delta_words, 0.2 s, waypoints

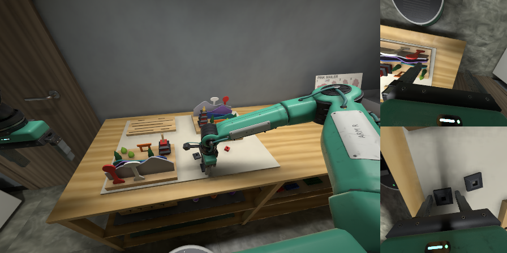R 75 542 358, -1 100 0, -19 0 98, 57. L -419 311 228, 0 100 0, -99 0 -16, 110. Base. Head -9 39. Camera 566, 0 63 77, 100 0 0

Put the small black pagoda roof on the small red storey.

R down 1 close 26 L right 0 B500500500
